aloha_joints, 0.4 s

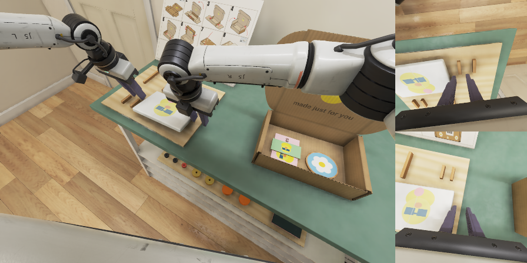R joints 93 -4 -99 77 -105 86 -77, 505 63 820, 32 -12 -94, -34 -94 0, 30. L joints 109 50 -124 87 -81 52 13, 593 307 820, 32 -12 -94, 34 94 0, 30. Torso joints 271. Base. Head 9 53. Camera 145 12 1232, 60 10 -79, 16 -99 0
[1.901, 0.870, -2.167, 1.513, -1.410, 0.911, 0.232, 0.23, 1.619, -0.077, -1.732, 1.352, -1.829, 1.498, -1.339, 0.23, 0.271, 0.000, 0.000, 0.000, 0.159, 0.917]

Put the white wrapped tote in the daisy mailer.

[1.898, 0.861, -2.171, 1.538, -1.432, 0.899, 0.273, 0.23, 1.610, -0.114, -1.735, 1.297, -1.832, 1.489, -1.356, 0.23, 0.271, 0.000, 0.000, 0.000, 0.159, 0.917]
